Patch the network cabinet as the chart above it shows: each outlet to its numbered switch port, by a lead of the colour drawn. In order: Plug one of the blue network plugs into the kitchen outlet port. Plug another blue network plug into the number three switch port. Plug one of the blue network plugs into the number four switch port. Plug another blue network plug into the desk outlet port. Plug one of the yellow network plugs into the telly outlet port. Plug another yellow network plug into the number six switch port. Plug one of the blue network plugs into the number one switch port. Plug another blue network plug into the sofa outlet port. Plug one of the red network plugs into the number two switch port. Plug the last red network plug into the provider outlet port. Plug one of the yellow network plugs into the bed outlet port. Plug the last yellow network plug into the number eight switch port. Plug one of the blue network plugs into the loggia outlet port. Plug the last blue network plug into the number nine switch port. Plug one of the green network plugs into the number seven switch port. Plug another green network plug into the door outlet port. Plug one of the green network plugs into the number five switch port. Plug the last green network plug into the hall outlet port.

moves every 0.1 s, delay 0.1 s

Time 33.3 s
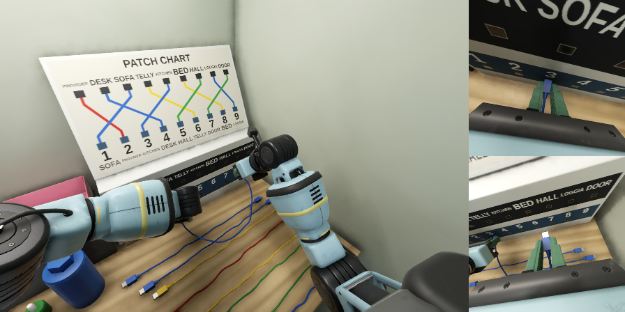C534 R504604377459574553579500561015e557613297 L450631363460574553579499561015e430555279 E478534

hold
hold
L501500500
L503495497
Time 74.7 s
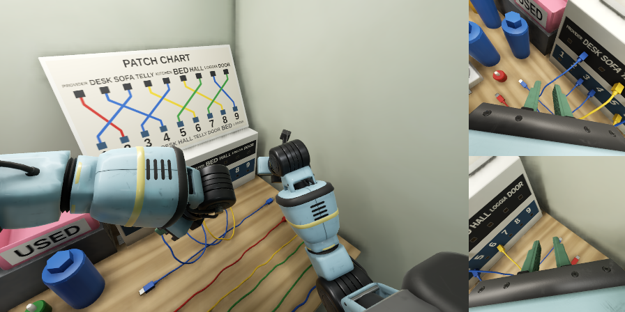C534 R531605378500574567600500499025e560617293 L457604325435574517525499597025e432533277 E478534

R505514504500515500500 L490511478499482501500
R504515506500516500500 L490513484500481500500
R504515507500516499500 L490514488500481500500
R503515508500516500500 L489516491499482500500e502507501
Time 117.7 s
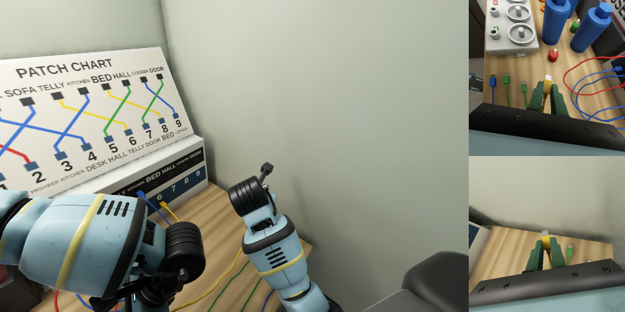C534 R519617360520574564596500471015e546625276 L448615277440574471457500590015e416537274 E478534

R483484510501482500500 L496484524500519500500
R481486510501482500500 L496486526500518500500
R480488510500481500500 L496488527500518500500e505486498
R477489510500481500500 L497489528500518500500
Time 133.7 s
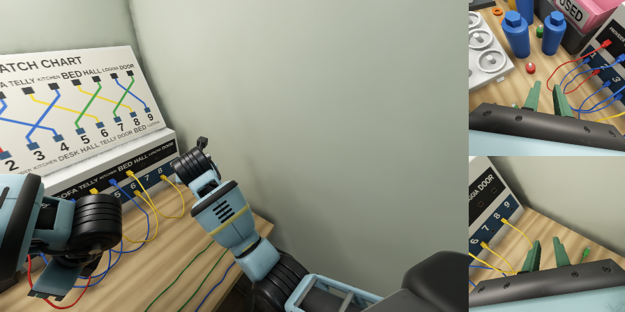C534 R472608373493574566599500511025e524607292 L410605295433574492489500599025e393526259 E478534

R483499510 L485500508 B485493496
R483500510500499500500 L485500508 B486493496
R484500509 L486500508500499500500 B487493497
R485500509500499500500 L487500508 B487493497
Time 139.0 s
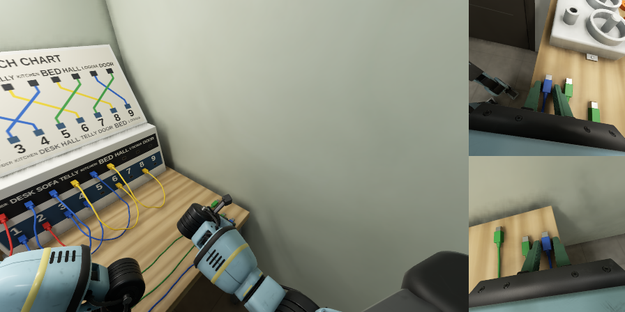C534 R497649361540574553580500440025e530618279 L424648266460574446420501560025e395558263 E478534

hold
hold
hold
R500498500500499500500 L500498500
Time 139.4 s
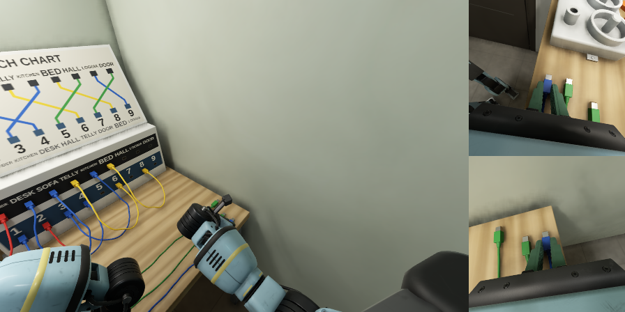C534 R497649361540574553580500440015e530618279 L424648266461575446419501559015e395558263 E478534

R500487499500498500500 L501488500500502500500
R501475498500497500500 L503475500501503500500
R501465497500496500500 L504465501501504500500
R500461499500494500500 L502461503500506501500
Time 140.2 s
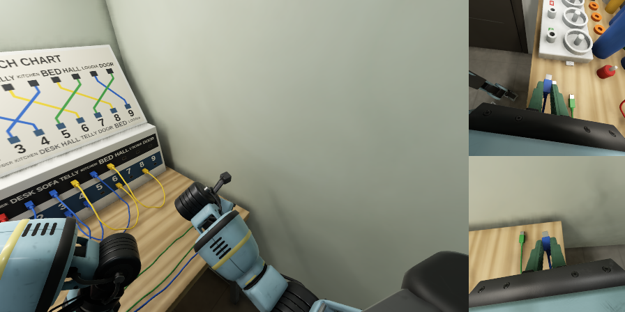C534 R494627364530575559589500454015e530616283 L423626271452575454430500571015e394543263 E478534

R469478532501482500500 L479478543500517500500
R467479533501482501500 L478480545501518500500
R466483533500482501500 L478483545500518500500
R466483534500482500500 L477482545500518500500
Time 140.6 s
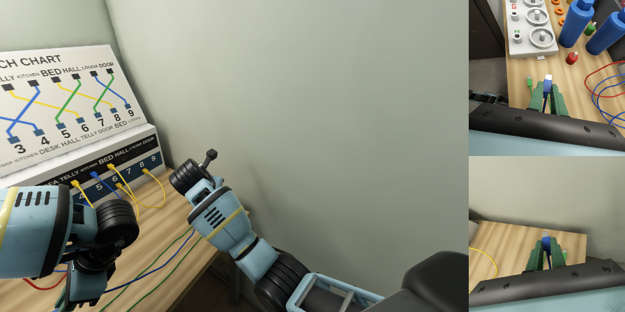C534 R481618377515574565598500478015e525606293 L415616289442575467450500587015e396536264 E478534

R466482534500482500500 L478483545501518500500
R467483532500482501500 L479484544501518500500
R473486526501485501500 L482486536500515501500
R480490519501489501500 L486490527500511500500
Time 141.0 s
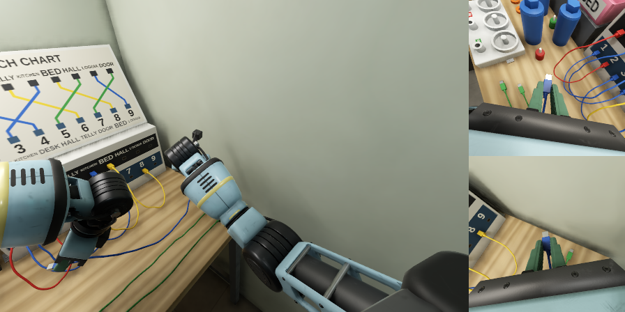C534 R467610392497575566600500505015e520591302 L405608309436575483475500597015e398532264 E478534

R489495510500494501500 L493494514501506500500
R496498503 L498498505
L500500500
R500500500
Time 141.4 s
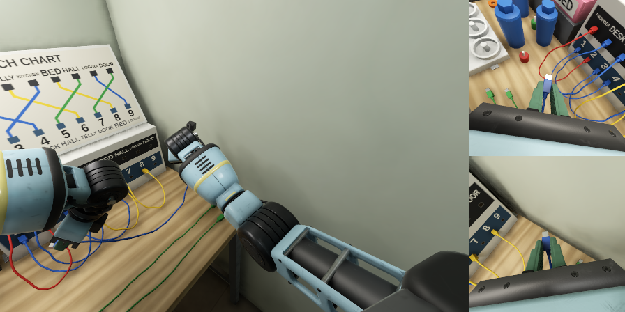C534 R461607397490574566599501515015e518584306 L402605316434574490485499599015e399531264 E478534

hold
L501500499
R501500498 L501500498 B502500500
R502500497 L501500497e501496500 B503500500
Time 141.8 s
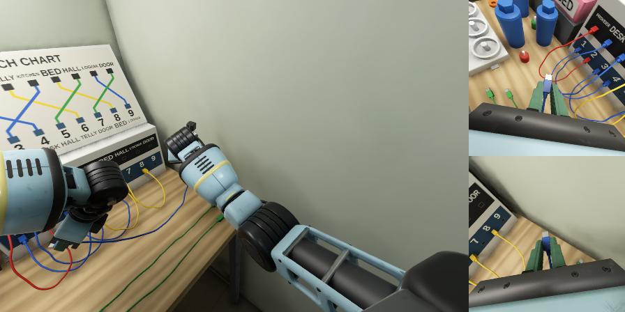C534 R461607397490574566599501515015e518584306 L402605316434574490485499599015e399531264 E478534

R502501497 L502501497 B504500500
R502501496 L503501496 B505501500
R503499495 L503499495 B506501500
R503500493 L503500493 B507501500
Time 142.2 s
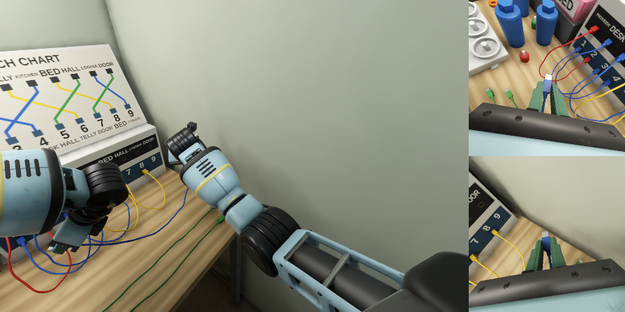C534 R462607395489574566599501515015e519586304 L403604314434574490485499599015e399529263 E478534

R504501492 L504500492 B508501500
R505501492 L504500492 B510501500
R505501492 L504500491 B511501500
R505501491 L505500491 B511501500
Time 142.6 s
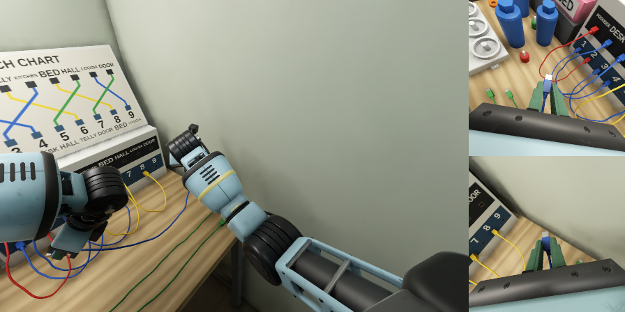C534 R464607391489574566599501515015e520591303 L404605310434574490485499599015e398529262 E478534

R505500490 L506500490 B512501500
R506500488e508510497 L506500488 B513501500
R506500488e508510496 L506500488 B513501500
R507501488 L506501488 B514501500
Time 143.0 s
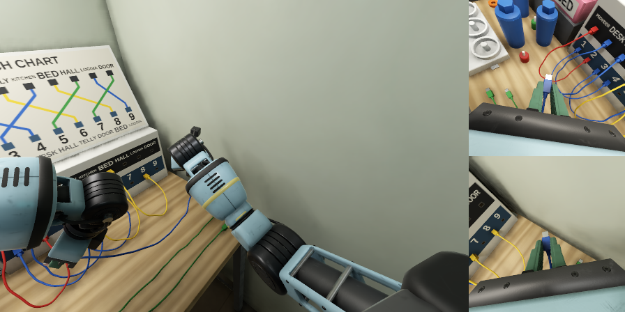C534 R466607387490574566599501515015e523595301 L407605306434574490485499599015e397528261 E478534

R507501487 L507500486 B515501500
R507500487 L507499486 B515502500
R507500486 L507500486 B515502500
R507500485 L507500486 B516501500
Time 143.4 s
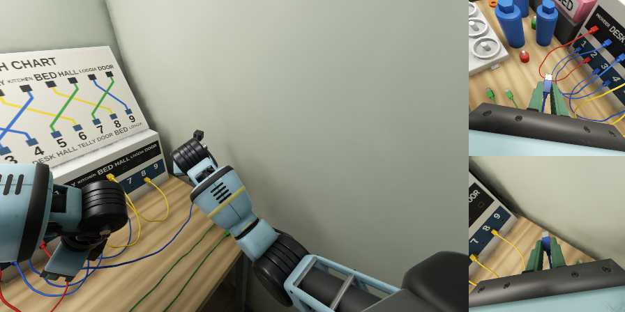C534 R469607381489574566599501515015e526601298 L410605300434574490485499599015e396527260 E478534

R507500485 L508500486 B517501500
R508501486 L509500486 B517502500
R508501486500500499500 L508500485 B517502499
R508500485 L507500484 B517501499
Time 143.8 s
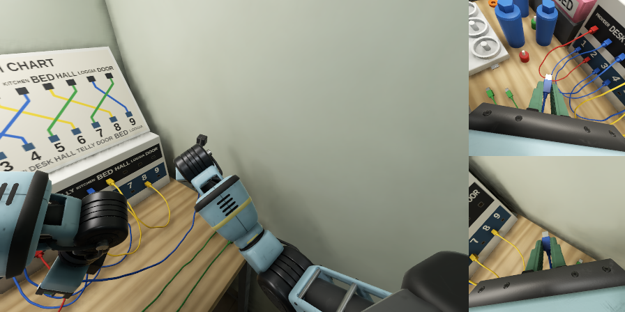C534 R472607374489574566599501515015e528606294 L413605294434574490485499599015e395526259 E478534

R508500484 L507500484 B517501500
R508500485 L508500485 B517502500
R508500486 L508500485 B517502500
R507500485 L507500485 B516502500
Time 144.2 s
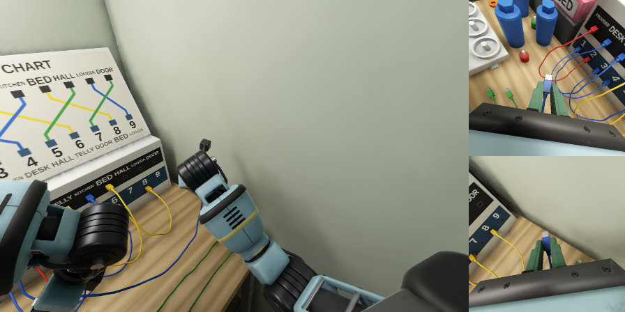C534 R476607368490574566599500515015e530610291 L416605287434574490485499599015e395526258 E478534

R507501485 L507500486 B516501500
R507500486 L508499486e504495501 B516501500
R507500487 L508500486e503496501 B516501500
R507500487 L507500487 B515502500
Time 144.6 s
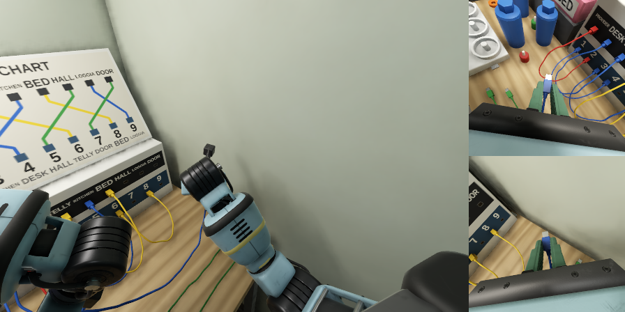C534 R479607362490574566599500515015e533613288 L420605281434574490485499599015e396525258 E478534

R507501487 L506500487 B514502500
R506500488 L506499488 B513501500
R506500489 L506500488 B513501500
R506500490 L506500490 B512501500
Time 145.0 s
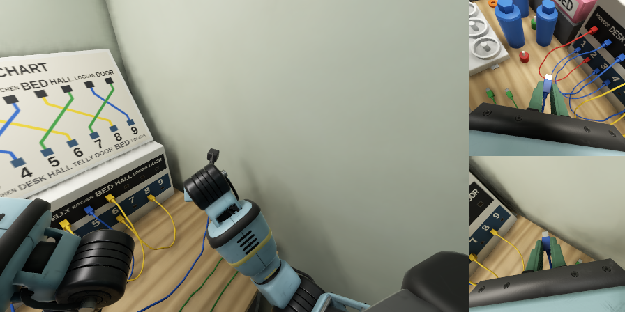C534 R482607356490574566599500515015e535616285 L422605275434574490485499599015e396524259 E478534

R505501490 L505500490 B511501500
R504500490 L504500491 B511501500
R505499491 L505500491 B510501500
R504500493 L504500493 B508501500
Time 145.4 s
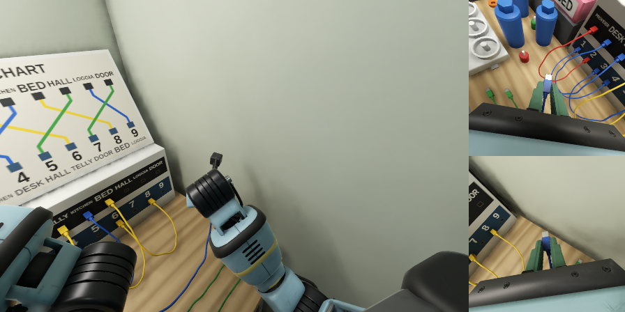C534 R484607352490574566599500515015e536618283 L425605271434574490485499599015e397524260 E478534

R503501494 L503500493 B507501500
R503499494 L503499493 B506501500
R502500495 L503500495 B505500500
R502500496e504501501 L502500497 B504500500
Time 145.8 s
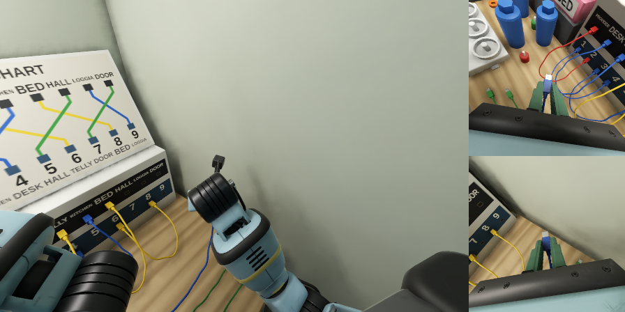C534 R486607349490574566599500515015e537620281 L426605268434574490485499599015e397525260 E478534

R502500497 L502500498 B503500500
B502500500
L500500499
hold
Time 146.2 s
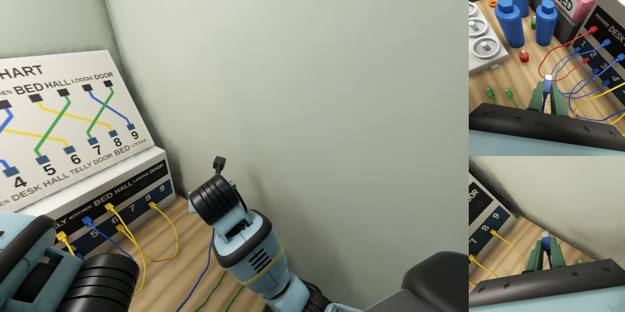C534 R486607348490574566599500515015e538620282 L427605267434574490485499599015e398525261 E478534

hold
hold
R493499504500495500500 L500500512500504500500
R485499509500490500500 L500499525500509500500
R479499514500486500500 L501499536500513500500
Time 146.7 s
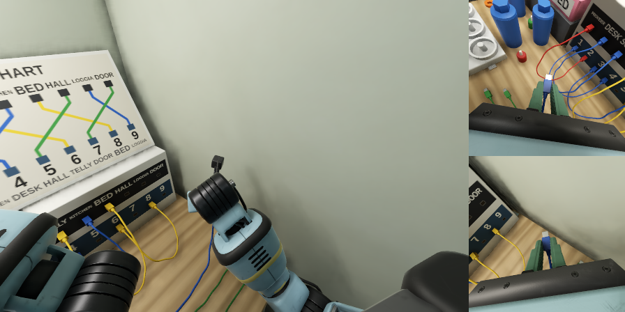C534 R484607349487574566598500520015e538620282 L426605271433574493489500599015e398525261 E478534

R474498517500483500500 L501498543500516500500
R472497518500481500500 L500498546500517500500
R472497517500481500500 L500498546501517500500
R472498517500481501500 L501499546501517499500e505496502
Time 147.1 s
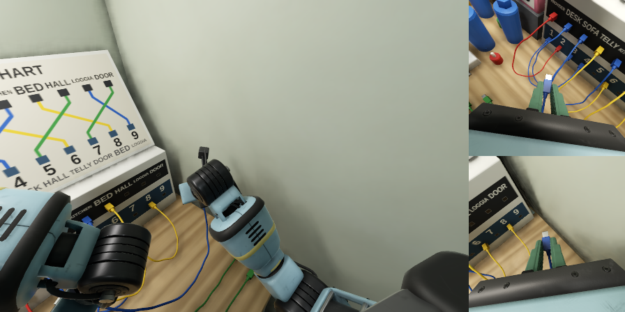C534 R473606356471575560590500544015e536616288 L427604289433574508512500599015e400524263 E478534

R472498517501481501500 L501499547500518499500e506496502
R472500518501481500500 L501498547500518500500
R471504519500481500500 L501498547501518500500
R470513519500481500500 L499499546500518500500
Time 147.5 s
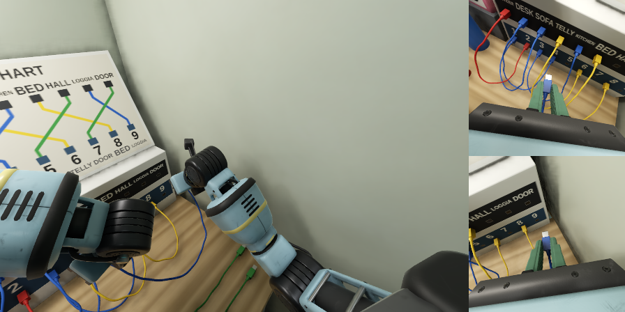C534 R460607364455575550574500567015e534609295 L427603309438574525537500593015e403523264 E478534

R470520519500483501500 L497499542500517500500
R475530516500490501500 L496499528501512499500
R482537512501496500500 L496500514501507499500
R486538508 L496500506500505500500
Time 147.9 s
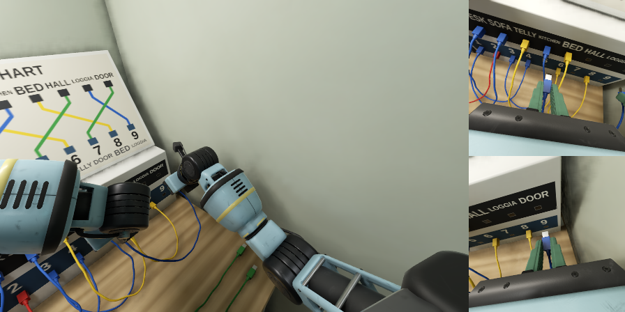C534 R449617372446575539560501580015e531603300 L426603324444574537555500583015e403524264 E478534

R489535507 L496500503500503500500
R490531507
R491525506 L499500501500501500500
R494513503
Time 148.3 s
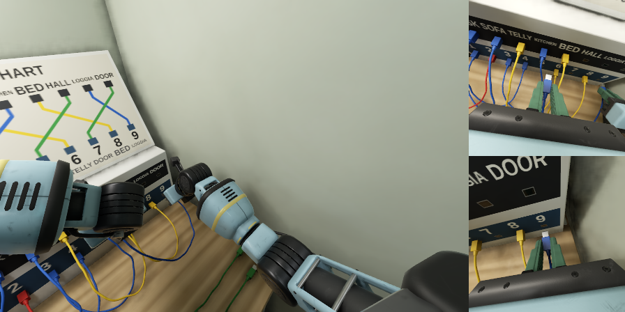C534 R444632375446574540559500581015e528602299 L425603326446574539559500581015e401524263 E478534

hold
L500500499
hold
hold
R496501504499499500500
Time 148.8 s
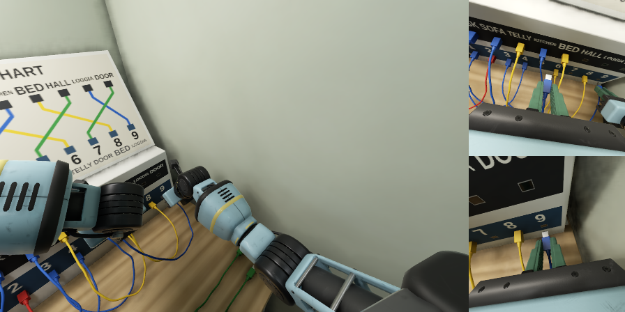C534 R443634376446574540559500581015e526601299 L425603326446574540559500581015e401524263 E478534

R492502507
R491501507499500499500
R492501505
R492499505500500500500
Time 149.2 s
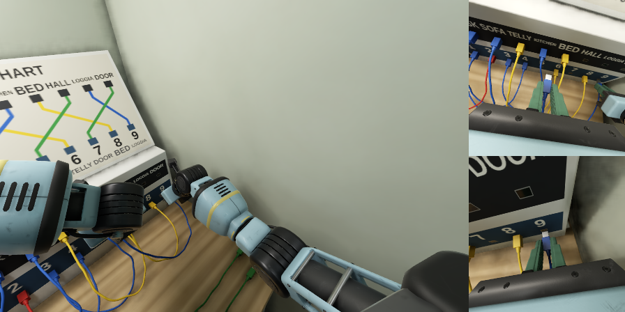C534 R441634378446575538559500581015e523596301 L425603326446574540559500581015e401524263 E478534

R493501506
R494501505
hold
hold
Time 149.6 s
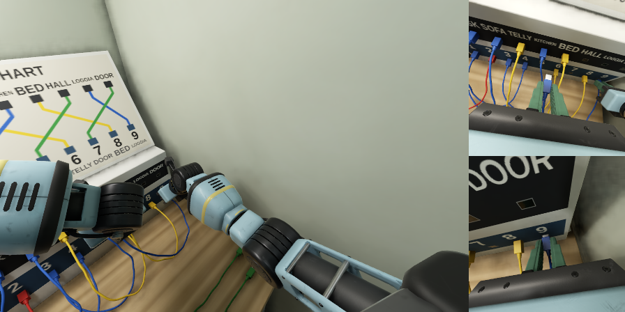C534 R438634380446576538558501581015e520592303 L425602326446574540559500581015e400524264 E478534

R494501505
R491501507
R491501507
R492501506
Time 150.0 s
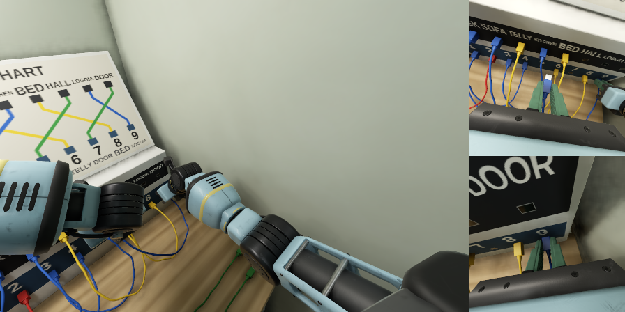C534 R437634380447576538558500581015e518589303 L425602326446574540559500581015e400524264 E478534

hold
hold
R497501502
R502500499
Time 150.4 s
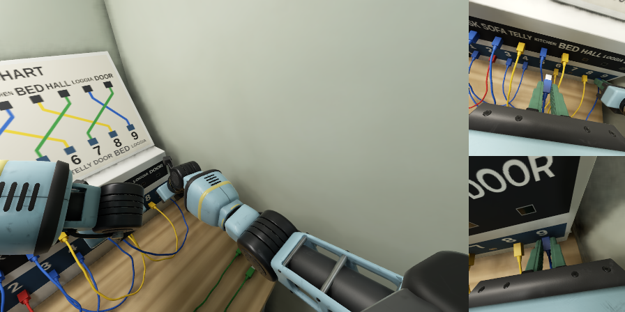C534 R437634381447576537558501581015e517587304 L425602326446574540559500581015e400525264 E478534

R503500498
hold
R499500500
R497500502
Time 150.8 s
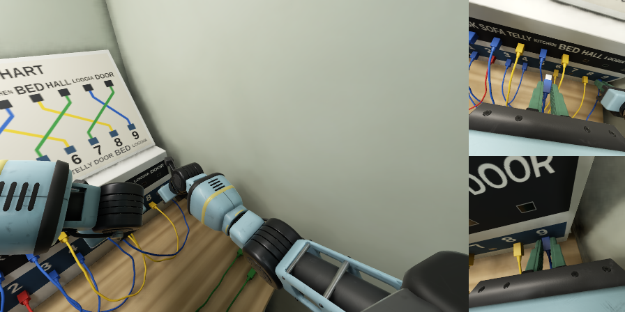C534 R438634380446575539559500581015e520592302 L425603326446574540559500581015e401524263 E478534

R497500502
hold
hold
hold
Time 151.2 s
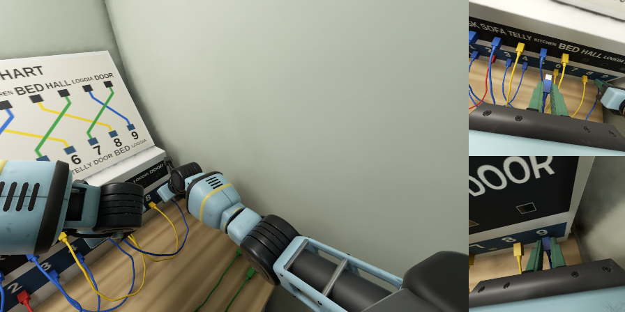C534 R437634380447576538558500581015e519590303 L425602326446574540559500581015e401524263 E478534

R498500502501500500510
hold
hold
R500500500500500501500
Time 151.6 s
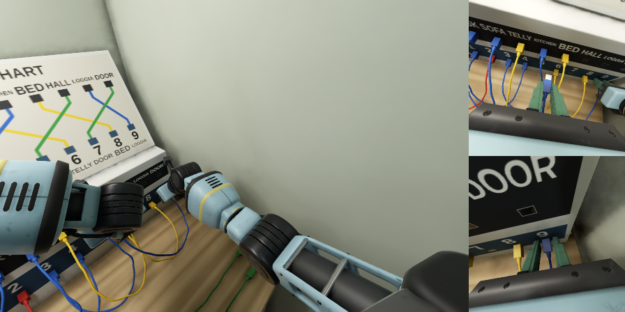C534 R437634380447575539558500581025e519589303 L425603326446574540559500581015e401524263 E478534

R501498499
R505490496
R510481493501500501500
R515472490
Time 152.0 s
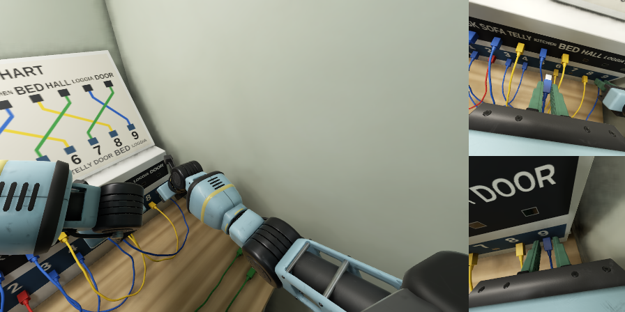C534 R438631379446575539558500581025e520592302 L425603326446574540559500581015e401524263 E478534

R518466487
R522462484500501500500 L501500501
R525463481500502500500 L501501503
R532472477500505500500 L504501506
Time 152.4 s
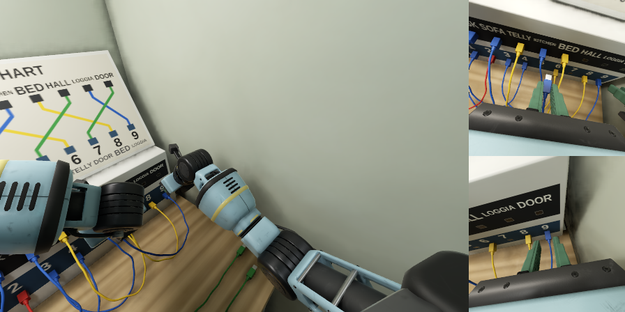C534 R447616373446574540559500580025e528600301 L425603326446574540559500581015e401524263 E478534

R538484474501508501500 L506500509
R541496471501510501500 L508500512
R542502470500511501500 L509500515
R542506470500511501500 L511500518
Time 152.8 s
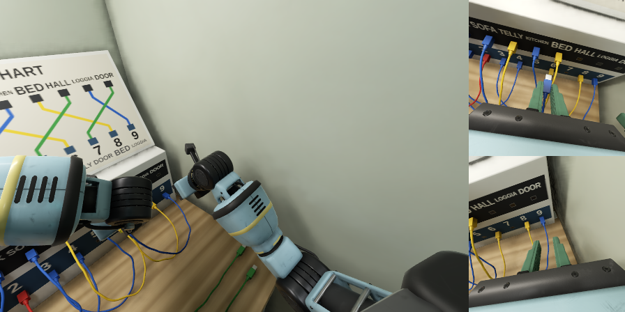C534 R463610362450572548569500573025e538611295 L428603330446574539559500581015e404526265 E478534

R542508471500511501500 L514500522
R540508472500511500500 L519500531
R537507475501510500500 L523500539
R531506479501508500500 L525501543
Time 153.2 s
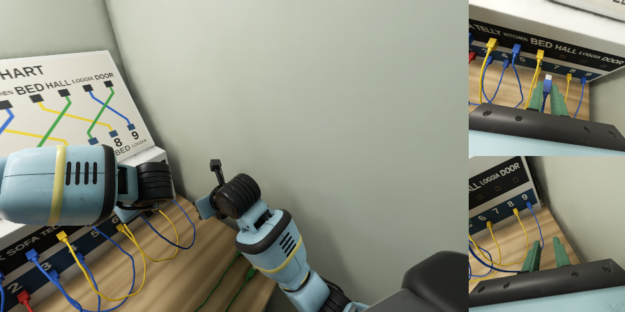C534 R481612349457571556580500561025e549622283 L435603342446574539559500581015e412529271 E478534

R525505483500507500500 L522502544
R516503488500505500500 L508506539
R509502493500503500500 L491511533501500500500
R504501497 L482511525
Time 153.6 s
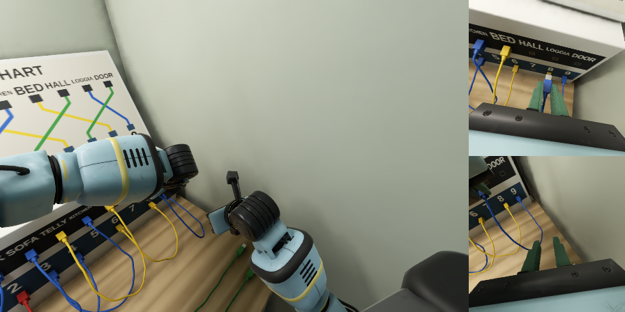C534 R490614342462570560585500553025e555627275 L441605359446575539559500581015e427538278 E478534

L481508517
L488504508
hold
hold
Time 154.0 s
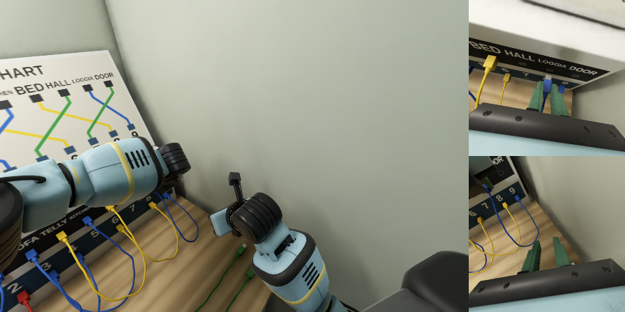C534 R491614342463571560585500553025e557627274 L435608365446574539559500581015e430544279 E478534

hold
hold
hold
L498500502500500499500
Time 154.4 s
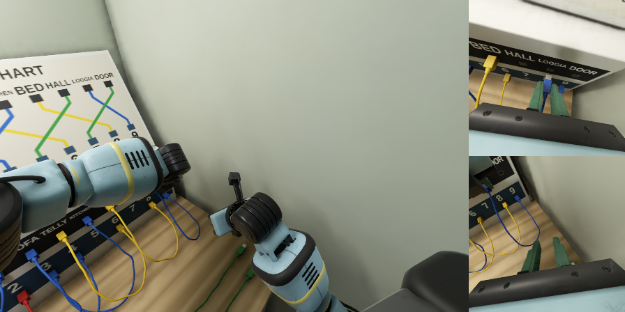C534 R491614342463571560585500553025e557627274 L435608365446574539559500581015e430544279 E478534

L496499504
L494499505
L493500506
L493501506
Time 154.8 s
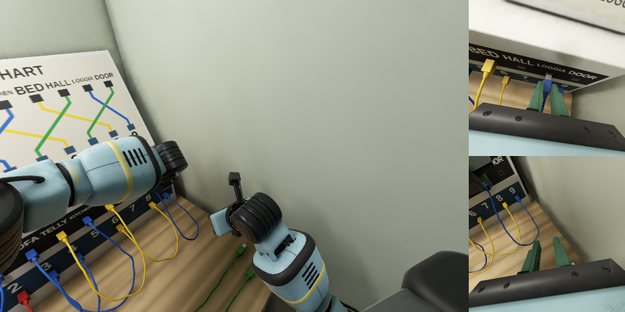C534 R491614342463571560585500553025e556627274 L433607367446575539559499581015e430544279 E478534

L493500505501500500500
L494501504
L494501504
hold
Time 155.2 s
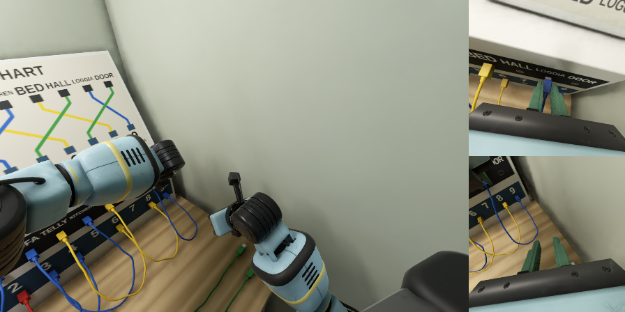C534 R491614342463571560585500553025e556627274 L431607368447575540559499581015e430546279 E478534

hold
L494501505
L491501506
L490502507
L489502508
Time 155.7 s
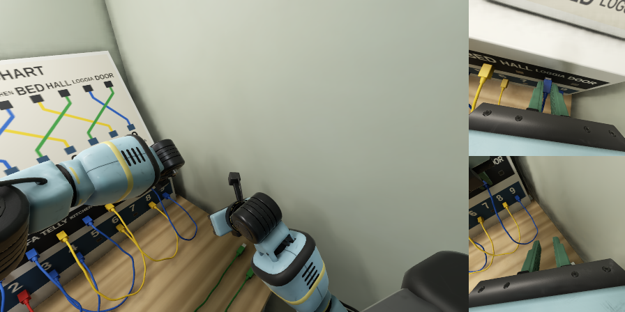C534 R491614342463571560585500553025e556627275 L431607369447575539559499581015e430546280 E478534

hold
hold
L498501502
R499501502 L502500498
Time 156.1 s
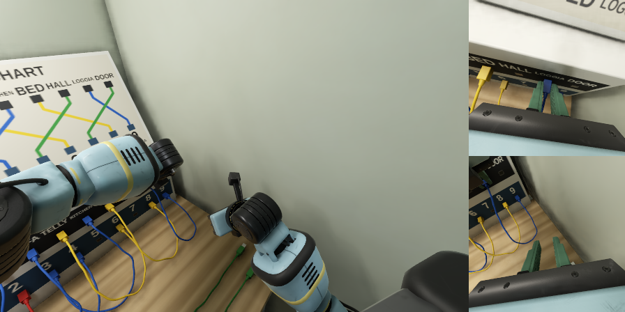C534 R491614342463571560585500553025e556627275 L430607370447575539558499581015e430547280 E478534

L503500497
L503500498
L500500500
L498500501
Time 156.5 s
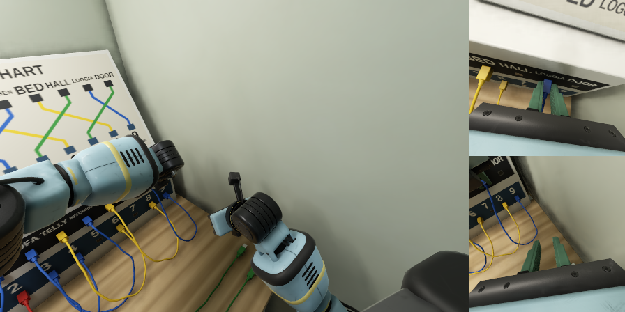C534 R491614342463571560585500553025e557627274 L430607369446574540559498581015e430545279 E478534

L498500502
hold
hold
L498500501500500500510
